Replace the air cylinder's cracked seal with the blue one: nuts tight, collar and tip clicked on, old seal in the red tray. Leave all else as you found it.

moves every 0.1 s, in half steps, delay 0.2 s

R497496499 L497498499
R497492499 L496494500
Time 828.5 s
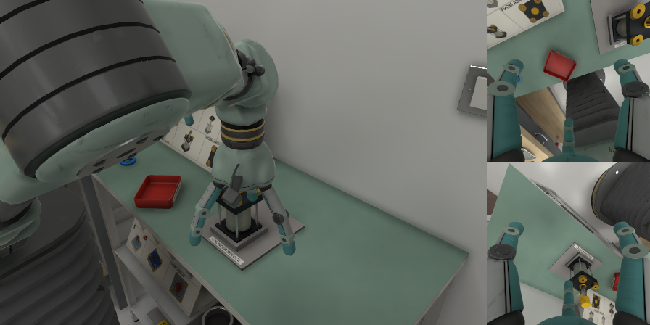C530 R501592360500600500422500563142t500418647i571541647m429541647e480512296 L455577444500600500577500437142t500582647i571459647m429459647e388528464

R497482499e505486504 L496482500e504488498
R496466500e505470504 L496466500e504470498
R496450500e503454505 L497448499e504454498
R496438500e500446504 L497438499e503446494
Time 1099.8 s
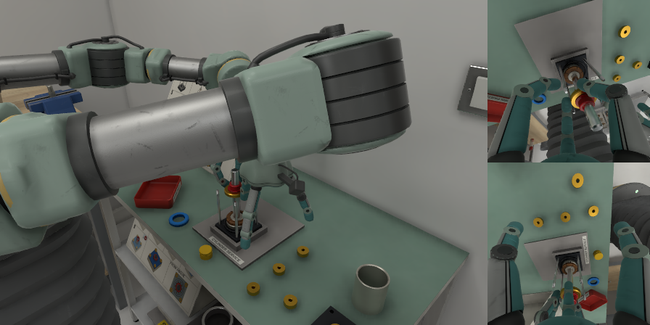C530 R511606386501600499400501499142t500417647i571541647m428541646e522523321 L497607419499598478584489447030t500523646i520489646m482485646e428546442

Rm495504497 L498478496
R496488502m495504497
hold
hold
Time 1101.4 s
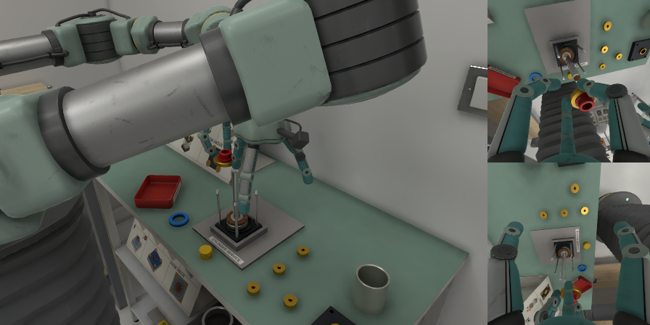C530 R509587384501600499401501486142t500417647i571541647m429541646e520511317 L491588414502598479590489458031t500523646i520489646m481485646e423536448

R488520495501474502500 L465518476497474499500
R493526499500474500500 L468526478499474498500
R495532503500474500500 L472532481500474500500
R496536505500474500500 L475536482500474500500
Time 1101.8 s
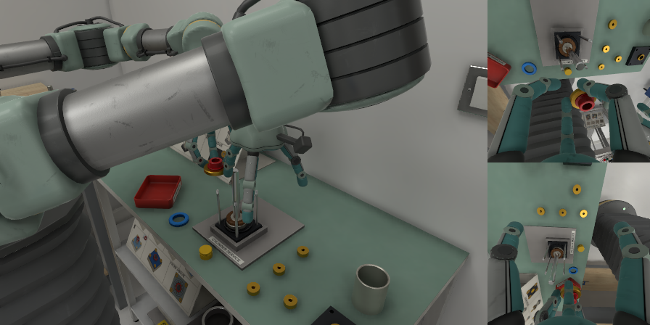C530 R507591383501600499404500470142t500417647i571541647m429541647e521513316 L485592409505598479596489473031t500523646i520489646m481485646e418542452

R497540506500474500500 L476538483500474500500
R497542508500474500500 L478540484500474500500
R496540509502474499500 L479540486500474500500
R496540509502474499500 L479542486500474500500
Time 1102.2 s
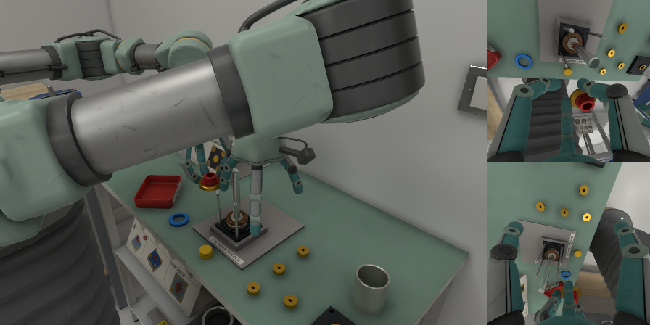C530 R508598384501600499410500456142t500417647i571541647m429541647e521516319 L481599406508598480599489488031t500523646i520489646m481485646e416548453

R496540509500476500500 L478540484499474498500
R494542510500476500500 L478542484499474498500t500502501i502499501m497502501
R494540510500476500500 L478540484499476498500m497503501
R491538509500476500500 L479538486500476500500t500501500m496504501
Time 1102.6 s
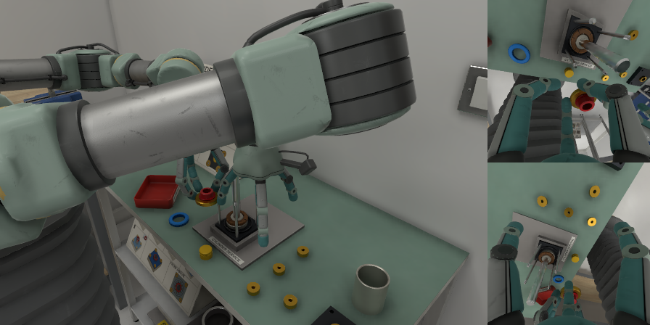C530 R508606385501600499418500442142t500417647i571541647m429541647e522521322 L478607404511598481599489504032t500524646i520488646m481485646e413556454

R491534509500478500500 L481534485500478500500
R491532509501480502500 L484532486500480500500m497505500
R493530508503482501500 L486530487500482500500m497506500
R492530506502484499500 L487530489500484500500
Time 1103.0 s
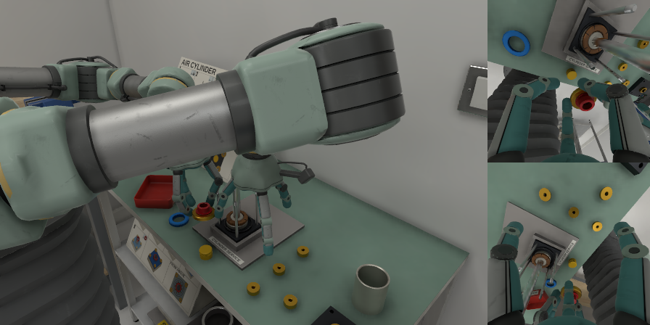C530 R507612387501600499427500432142t500417647i571541647m429541647e522525325 L475614401514598483598489517034t500525646i521488647m479484647e411562454

R492530506500486500500 L488530490500484500500m497507500
R489534506500486500500 L488534490499486498500
R491538505500488500500m494503497 L489538492499488498500m498507499
R492542502500492500500 L494540497
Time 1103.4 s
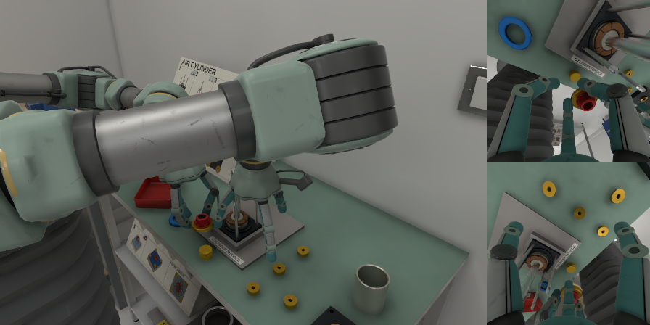C530 R506618389501600500434500425142t500417647i571541647m430540647e522528327 L473620400515598484596490527035t500525646i521488647m477486647e410567453

R494542501e498526517 L497540499m499507499e492534489
R496534500 L500532500502498499500m499506499e494528489
R495522498m493505496 L500522500
R495512498 L500510500
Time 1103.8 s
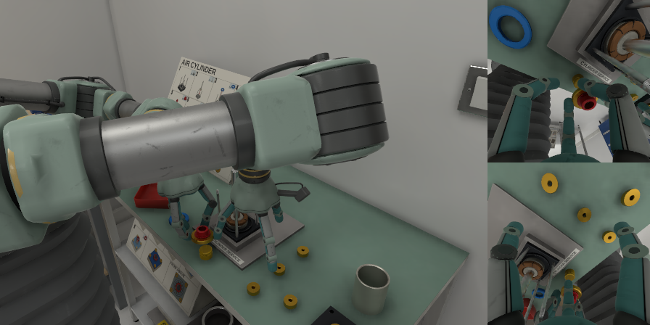C530 R506626389501600500436500423142t500417647i571541647m430540647e522532330 L472627399515598485595490530034t500525646i521488647m478487647e408573452

L500504500
Rm492506496
L500498500
hold
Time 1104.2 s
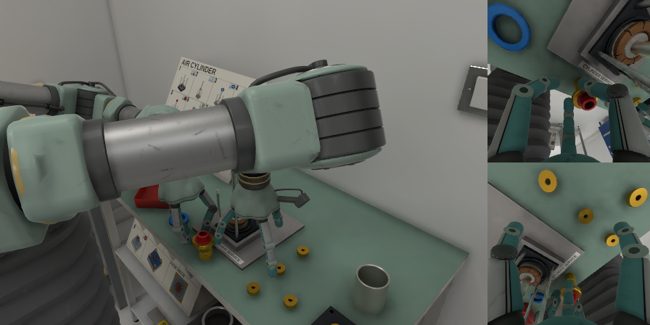C530 R506628389501600500437501423142t500417647i571541647m430540647e522534330 L472629399516598485595489530034t500525646i521488647m478487647e408574451

Rm492506495
Lm499506499
R495498498
R496504500 L501502502
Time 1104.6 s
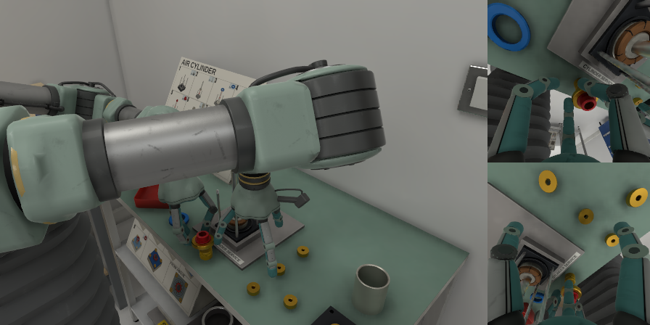C530 R506628389501600500437501423142t500417647i571541647m430541647e522534330 L472629399516598485595489530034t500525646i521488647m478487647e408574451

R496512500m491505495 L503510501
R497516499 L503516501
R497518499 L503516501
R497514499 L501514502
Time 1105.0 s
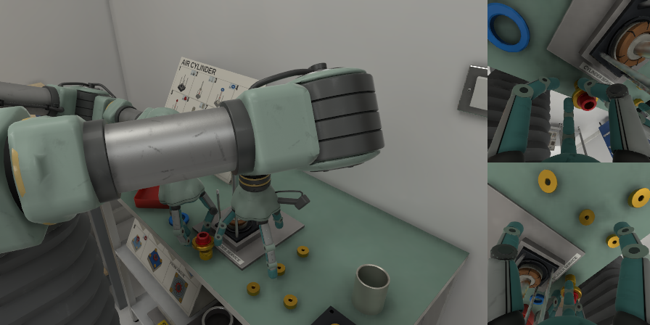C530 R506630389501600500436501423142t500417647i571541647m430541647e522535330 L472631399516598485595489530033t500525646i521488647m479488646e407575451

R497510499 L499510503m498506500
R496506497m492505496 L496506502
R498504496 L496502502
R499502489 L496500502
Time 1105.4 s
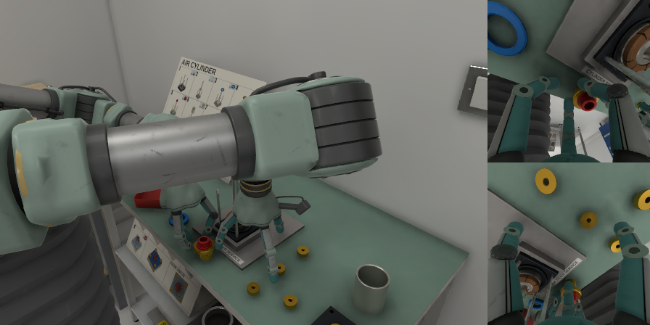C530 R507632389501600500437501423142t500418647i571541647m428542646e522537331 L472634399516598485595489530033t500525646i521488647m479488647e407577450

R501500484 L497498504m498505499
R502498483
R504498487m496503498 L496496502m498503500
R507496492 L493496504m498502500
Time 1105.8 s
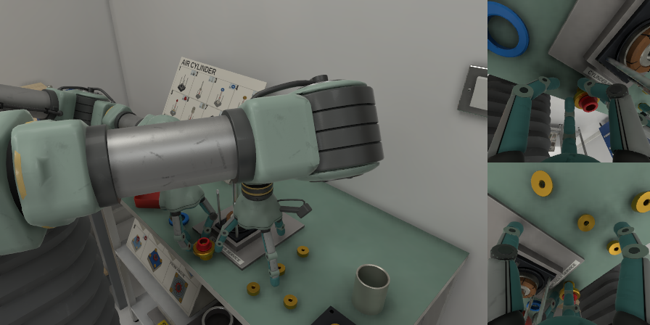C530 R507633387501600500437500423142t500417647i571541647m426543645e522537329 L472634400516598485595489530033t500525646i521488647m478490646e406577451

R506496495m498501499 L490496507m498500500
R509496495m501500500 L489498510
R509498495m505497503 L489498508m501497500
R507496496m505497503 L489496506m502496500
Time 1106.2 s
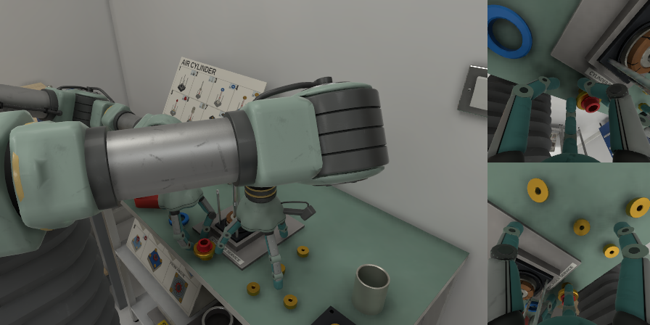C530 R509633386501600500437500423142t500417647i571541647m423545644e522537327 L471634401516598485595489530034t500525646i521488647m476491646e405577451

Rm504497502 L493496504
hold
hold
hold
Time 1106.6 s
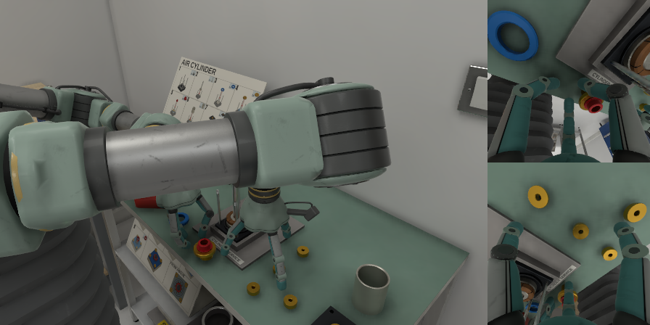C530 R510633386501600500436500423142t500418647i571541647m429541646e523537327 L470634402516598485595489530034t500525646i521488647m478488646e404577452

hold
hold
L498498501
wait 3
R497490499 L497488499t500509500i508495500m492495500
R497482499 L497476499t500517500i515491500m485491500
R497468499 L497456499t500524500i521488500m479488500
R497456499 L497442499500502500500t500526500i523487500m477487500
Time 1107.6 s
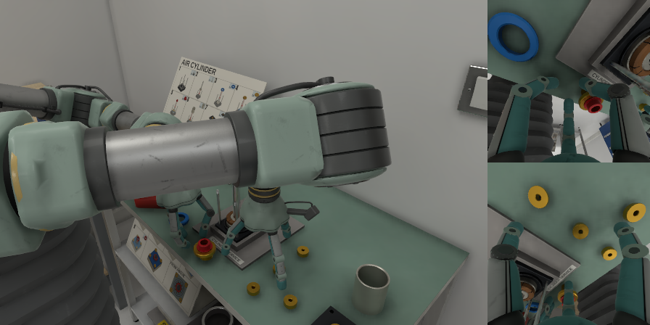C530 R510632386501600500436500423142t500418647i571541647m429541646e523536326 L470633402516598485595489530049t500533647i528484647m472484646e404576453

R498446501 L497436499500506500500t500527500i524486500m476486500
R498442501500502500500 L498436501503510501500t500529499i524486499m476486500
R501442502500506500500 L500442500504516500500t500528498i522487499m478487500
R503444501500510500500 L500448500506518499500t500521497
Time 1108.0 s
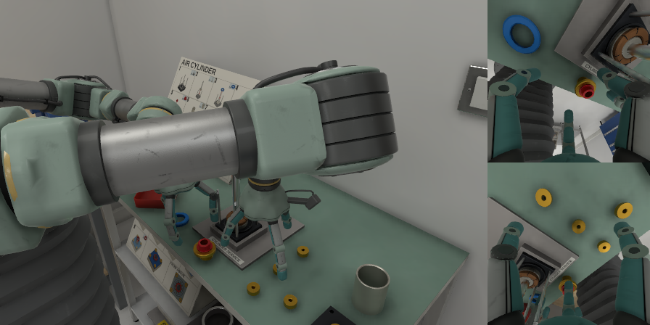C530 R510624386501600500436501423142t500418647i571541647m429541646e523531325 L470623402516598485596489527115t500567647i556467647m444467647e406569454

R504448503500512500500 L497456499506520499500t500512497
R504450503500512500500 L497458499507522501500t500500501
R504452503499512498500 L497454499507526501500t500496502
R504454503499512498500 L498450501507530501500t500495502
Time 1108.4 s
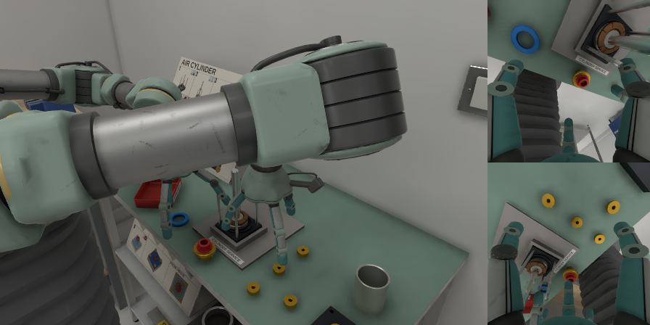C530 R511615386501600500431501427142t500418647i571541647m429541646e523526323 L470615402514598487598488515142t500587644i571459646m429459647e409562455

R504458503497512499500 L499450507507534501500
R504462503500512500500 L501456515508536503500
R505464504500512500500e495480507 L504466525508536503500
R505464504500512500500 L506474533510536502500
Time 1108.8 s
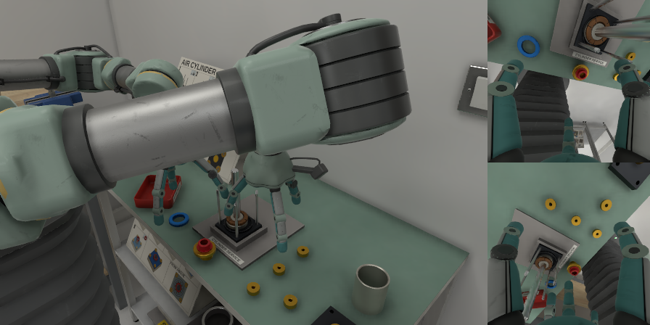C530 R513607387501600499426501433142t500418647i571541647m429541646e522522322 L470606403511599490599488494142t500582646i571459646m429459647e412552456

R507464505499512498500 L508484541507534501500
R509468504499512498500 L508490550507534501500
R513474507499512498500 L510496553507534501500
R516482510500512500500 L510498553508536503500
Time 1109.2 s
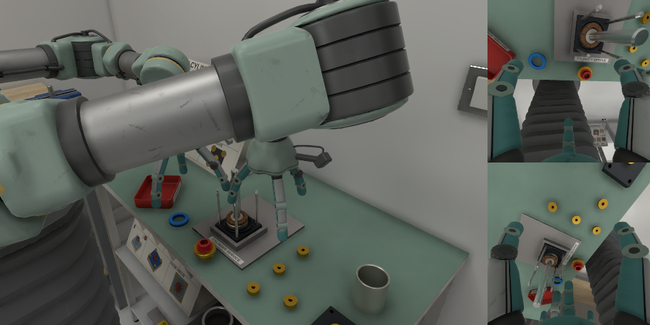C530 R514602387502600499421501438142t500418647i571541647m429541646e521518322 L472603410508599492596490473142t500582646i571459646m429459647e411546457

R518496509500512500500 L511502551508536503500
R517510507500512500500 L510504549508534503500
R512522505499512498500 L509512547506534503500
R506526503499512498500 L508518545506534503500
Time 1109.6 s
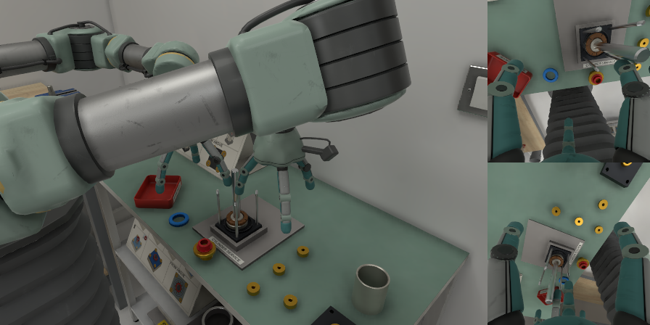C530 R518601389502600499417501445142t500418647i571541647m429541646e521518323 L474604419505600496587494452142t500582646i571459646m429459647e411541458

R502528504499512498500 L508526541506534503500
R498530501499512498500 L506530537506534503500
R497532499500512500500 L506530533505530502500
R497530499502510499500 L505528527504526503500
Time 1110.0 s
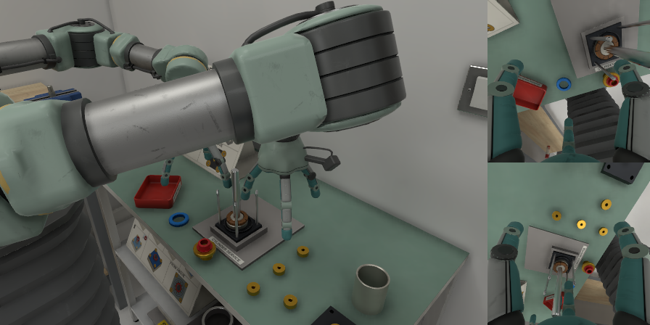C530 R519606390502600498413501451142t500418647i571541647m429541646e521521325 L476608427502600499575498434142t500582646i571459646m429459647e411541458

R497530499502510499500 L503524523504522503500
R497528499499510498500 L503520519504520503500
R497530499499510498500 L502518517503516501500
R497530499499510498500 L501518515503516501500
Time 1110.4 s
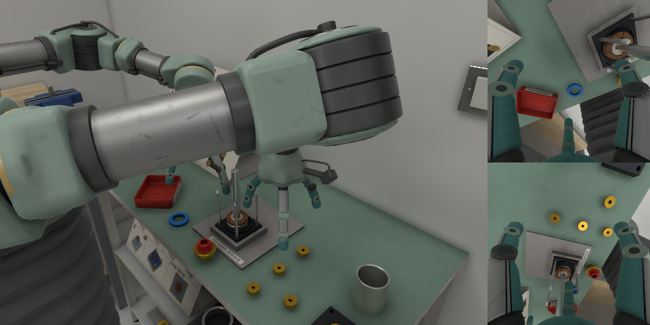C530 R519612390502600498410501457142t500418647i571541647m429541646e522525325 L477613432500600501565501424142t500582646i571459646m429459647e412542457

R497532499500508500500 L499518516501514502500
R497534499500508500500 L501520515501514502500
R497536499 L500526513501514502500
R497536499 L501532511503512501500e507528492
